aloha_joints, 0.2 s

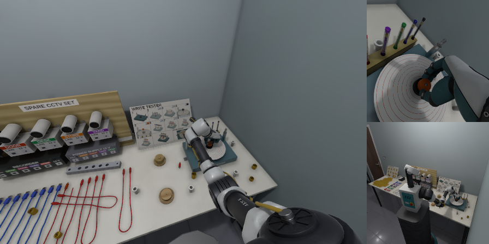R joints 29 15 69 -23 -90 77, 514 -458 108, 2 0 -100, 10 -100 1, 22, tips 15 27 124, 25 63 126, 7 65 125, -10 43 56, -22 41 51. Torso joints 423. Base. Camera 71 -44 738, 70 -35 -62, -45 -89 0
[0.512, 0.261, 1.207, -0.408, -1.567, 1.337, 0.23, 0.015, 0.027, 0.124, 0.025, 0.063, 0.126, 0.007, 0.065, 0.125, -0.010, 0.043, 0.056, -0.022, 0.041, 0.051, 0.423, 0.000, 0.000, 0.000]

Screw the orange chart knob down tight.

[0.615, 0.230, 1.042, -0.469, -1.666, 1.569, 0.08, 0.019, 0.047, 0.117, 0.022, 0.050, 0.121, 0.006, 0.052, 0.120, -0.010, 0.042, 0.056, -0.021, 0.041, 0.052, 0.423, 0.000, 0.000, 0.000]
